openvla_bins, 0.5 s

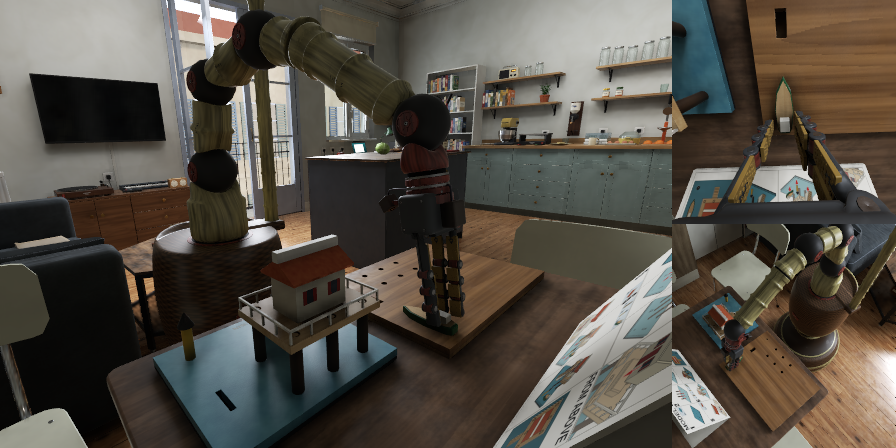R 162 128 524, 14 98 12, 73 -19 66, 34. Camera 1062, -3 -97 -25

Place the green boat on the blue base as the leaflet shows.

128 128 128 128 128 128 15
